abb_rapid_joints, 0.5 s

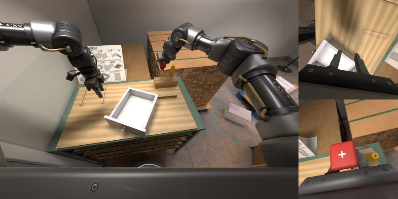R joints 93 12 -90 63 -61 -25 127, 779 -96 1121, 65 9 -75, 14 -99 0, 42. L joints 116 36 -117 110 -72 16 80, 502 271 1097, 0 0 -100, 99 14 0, 40. Torso joints 826. Base. Head 0 52. Camera 126 0 1514, 61 0 -79, 0 -100 0
T_ROB_R: MoveAbsJ [93.4,11.8,-89.7,63.1,-60.5,-24.7,126.7], vmax, fine, tool0;
T_ROB_R: g_MoveTo 41.8;
T_ROB_L: MoveAbsJ [116.1,35.7,-117.4,110.2,-72.1,15.8,80.1], vmax, fine, tool0;
T_ROB_L: g_MoveTo 40.1;
Set_torso [825.6];
Set_base [0.0,0.0,0.0];
Set_head [0.0,52.1];

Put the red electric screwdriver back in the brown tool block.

T_ROB_R: MoveAbsJ [88.2,11.9,-91.2,61.6,-54.4,-26.2,122.9], vmax, fine, tool0;
T_ROB_R: g_MoveTo 31.8;
T_ROB_L: MoveAbsJ [115.7,35.2,-117.6,108.7,-72.0,16.1,79.1], vmax, fine, tool0;
